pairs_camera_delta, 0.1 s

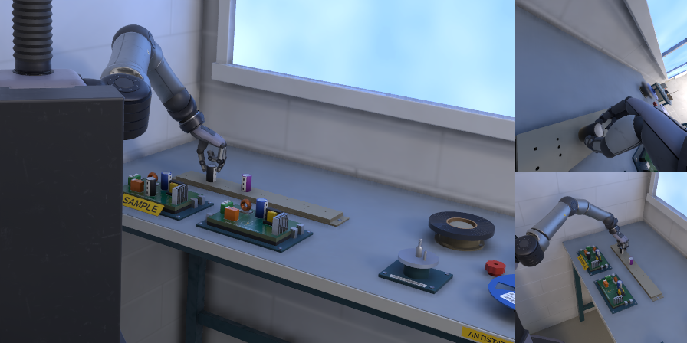R -114 -10 2149, -6 95 31, 100 7 -2, 11, tips 12 22 104, 13 54 105, 6 37 60, -8 34 54. Base. Camera 715, 6 -95 -31

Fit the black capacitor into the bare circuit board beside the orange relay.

position x=+1 y=-11 z=-6 rotation rx=-0.1 ry=+0.5 rz=+0.2 grip=-11 thumb thumb_x=+1 thumb_y=+11 thumb_z=-3 index index_x=+1 index_y=-9 index_z=-2 middle middle_x=+0 middle_y=+0 middle_z=-3 ring ring_x=+0 ring_y=+0 ring_z=-2 | base forward=+0 left=+0 turn_left=+0.0
